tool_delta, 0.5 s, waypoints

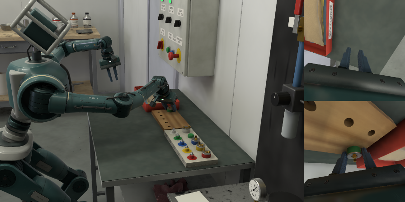R 105 645 1666, 32 82 47, -84 1 55, 40. L -207 537 1840, 20 98 6, -95 21 -25, 20. Base. Camera 679, 0 34 94, 100 -1 0

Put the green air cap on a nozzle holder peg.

R494500494500501500494 L501499500501501500500 B500500500
